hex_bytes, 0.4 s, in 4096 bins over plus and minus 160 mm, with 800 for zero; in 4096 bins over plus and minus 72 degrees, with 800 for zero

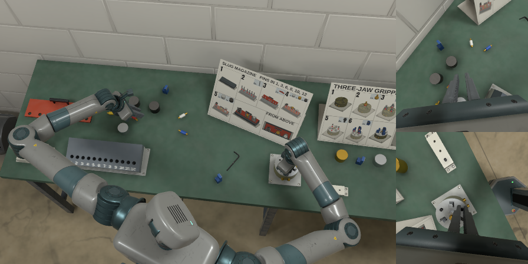R 288 1759 612, 0 100 0, -73 0 -68, 9. L -354 1725 890, 36 91 22, 53 0 -85, 19. Base. Camera 1846, -5 91 42, 100 5 0

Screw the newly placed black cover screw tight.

8027FF8017F77FA42BD068018067FC800800800D97800800800
